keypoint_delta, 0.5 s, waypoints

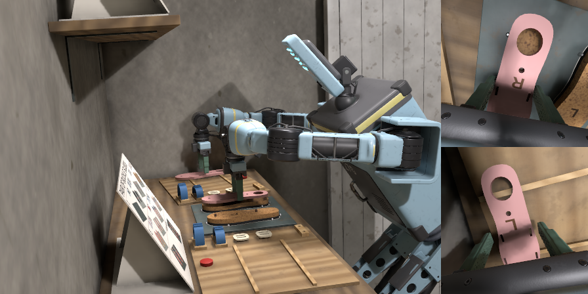R -105 511 2143, 0 100 1, 29 1 -96, 78. L 28 503 1698, 0 100 0, 18 0 -98, 66. Base. Camera 559, -1 19 98, 100 6 0

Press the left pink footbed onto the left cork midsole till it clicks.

R500519500500499500500499500 L500512499500501510502501491 B500500500
